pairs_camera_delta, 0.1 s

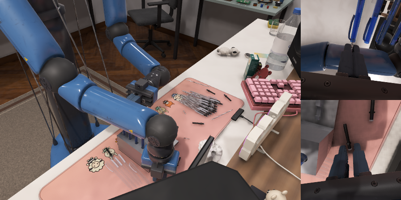R 28 231 671, 1 72 69, 97 17 -19, 15. L -77 27 664, -50 51 -70, 86 33 -39, 4. Base. Camera 1375, 1 -77 -64

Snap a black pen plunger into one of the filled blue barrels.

R: position x=+0 y=+2 z=+3 rotation rx=+0.0 ry=+0.1 rz=+0.0 | L: position x=+0 y=+3 z=+3 grip=-3 | base forward=+0 left=+0 turn_left=+0.0
